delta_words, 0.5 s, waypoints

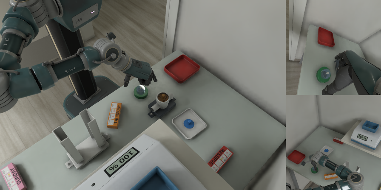R -13 662 527, 1 100 0, 98 -1 18, 72, tips 15 -12 123, 15 106 124, 6 43 75, -10 40 66, -21 39 60. Camera 738, -1 82 57, 100 1 0

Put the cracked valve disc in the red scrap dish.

R right 4 up 21 near 8 tipaway 5 cw 14 tipright 3 close 28t500522501i500482501m500500499r500500500l500500500
